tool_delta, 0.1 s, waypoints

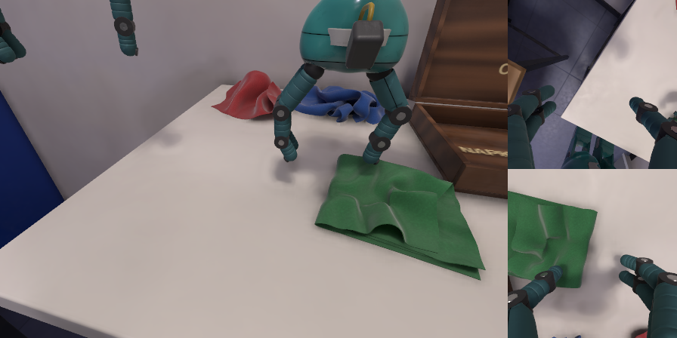R 88 140 248, 0 100 0, -99 0 17, 74, tips 0 -48 146, 12 44 146, -12 43 147. L -196 35 289, -1 100 0, 97 1 26, 96, tips 0 57 146, 12 -56 146, -12 -56 147. Base. Head 14 34. Camera 195, 0 57 82, 100 0 0

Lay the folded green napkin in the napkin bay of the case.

R498498498500500495496t500501500i500498500m500499500 L500500500500500500501t500499500i500500500m500500500 B501499499 E500499
